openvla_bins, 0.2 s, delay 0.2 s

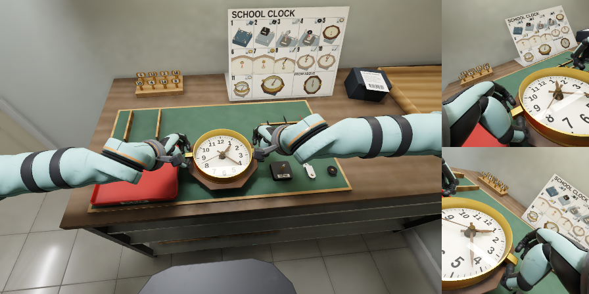R 95 10 530, -22 58 78, -9 -81 58, 15, tips 14 20 91, 15 59 91, 5 37 63. L -83 24 521, 48 47 74, 9 81 -57, 15, tips 14 -20 91, 15 -59 92, 5 -37 62. Base. Head -5 46. Camera 519, 1 -58 -81

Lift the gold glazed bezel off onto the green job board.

128 128 128 128 128 128 48 128 128 128 128 128 128 128 128 128 128 131 133 129 128 127 47 128 128 128 128 128 128 128 128 128 128 128 128 128 128
